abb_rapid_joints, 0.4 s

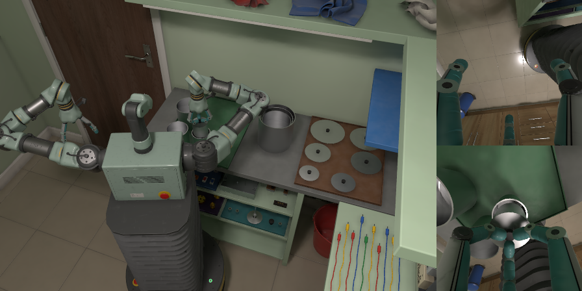R joints 90 42 -69 125 -129 136 24, 389 -176 166, 0 0 -100, -99 -17 0, 13, tips 0 -14 131, 13 8 131, -12 7 131. L joints 121 80 -92 132 -117 136 -85, 294 370 210, 0 0 -100, 0 -100 0, 142, tips 0 82 147, 71 -41 147, -71 -41 147. Torso joints 306. Base. Camera -857 -299 1351, 68 2 -74, 0 -100 -3
T_ROB_R: MoveAbsJ [89.5,41.6,-69.4,125.0,-129.4,135.6,24.4], vmax, fine, tool0;
T_ROB_R: g_MoveTo 12.6;
T_ROB_R: Set_thumb [0.0,-13.7,131.3];
T_ROB_R: Set_index [12.7,7.6,131.0];
T_ROB_R: Set_middle [-12.4,7.2,131.2];
T_ROB_L: MoveAbsJ [120.6,80.0,-92.0,132.5,-117.4,135.8,-84.9], vmax, fine, tool0;
T_ROB_L: g_MoveTo 142.1;
T_ROB_L: Set_thumb [0.0,82.0,146.6];
T_ROB_L: Set_index [71.1,-41.0,146.5];
T_ROB_L: Set_middle [-71.1,-41.0,146.5];
Set_torso [305.8];
Set_base [0.0,0.0,0.0];

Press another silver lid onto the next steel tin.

T_ROB_R: MoveAbsJ [82.4,42.5,-71.8,127.2,-134.1,130.3,27.2], vmax, fine, tool0;
T_ROB_R: g_MoveTo 0.0;
T_ROB_R: Set_thumb [0.0,-1.7,122.3];
T_ROB_R: Set_index [-3.2,-1.4,117.0];
T_ROB_R: Set_middle [3.6,-2.7,117.3];
Set_base [0.1,0.2,0.0];
